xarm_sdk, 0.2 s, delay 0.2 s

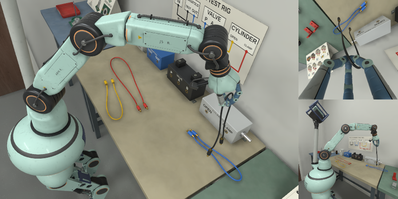R 543 -387 356, 38 -16 -91, 80 55 24, 0, tips 0 -6 146, 6 4 147, -6 4 147. Base. Camera 62 -747 924, 31 61 -73, 90 -43 2
arm.set_servo_cartesian([543.0, -387.4, 356.0, 165.2, 19.8, 119.1])
arm.set_gripper_position(0)
arm.move_thumb(0.0, -5.7, 146.5)
arm.move_index(5.9, 3.7, 146.6)
arm.move_middle(-5.5, 4.0, 146.7)
base.move(0.0, 0.0, 0.0)

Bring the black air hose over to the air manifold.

arm.set_servo_cartesian([543.7, -389.5, 367.0, 165.1, 19.6, 118.5])
arm.set_gripper_position(6)
arm.move_thumb(0.0, 5.9, 139.8)
arm.move_index(-8.1, -4.7, 137.1)
arm.move_middle(9.0, -4.7, 137.1)
base.move(-0.2, -0.2, 0.0)
